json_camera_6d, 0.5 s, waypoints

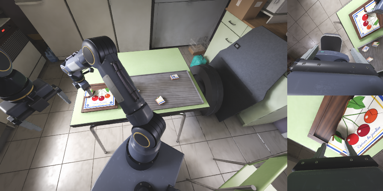R -384 -28 787, 0 56 83, 73 56 -38, 62. L -320 63 403, 0 57 82, 49 -72 49, 110. Base. Head -60 55. Camera 686, 0 -57 -82
{"right": {"position": [-0.384, -0.028, 0.787], "rotation": [0.681, -0.606, 0.411, 0.732, 0.563, -0.384], "gripper": 0.062}, "left": {"position": [-0.320, 0.063, 0.403], "rotation": [-0.869, -0.408, 0.280, 0.495, -0.715, 0.493], "gripper": 0.110}, "base": [0.000, 0.000, 0.000], "head": [-1.053, 0.968]}

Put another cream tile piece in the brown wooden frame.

{"right": {"position": [-0.384, -0.021, 0.795], "rotation": [0.681, -0.606, 0.411, 0.732, 0.562, -0.384], "gripper": 0.051}, "left": {"position": [-0.320, 0.063, 0.403], "rotation": [-0.869, -0.409, 0.279, 0.495, -0.716, 0.493], "gripper": 0.110}, "base": [0.000, 0.000, 0.000], "head": [-1.052, 0.968]}
